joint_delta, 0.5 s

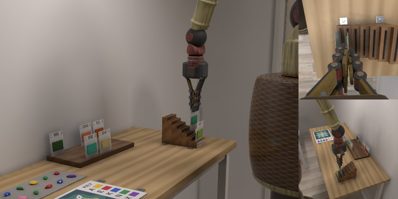R joints 12 19 39 101 0 21 -109, 496 -97 957, 0 0 -100, 99 13 0, 0. Torso joints 382. Camera -361 1386 1268, 58 -80 -16, -81 -59 1

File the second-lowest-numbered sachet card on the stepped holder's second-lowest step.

R500509504495496491503500
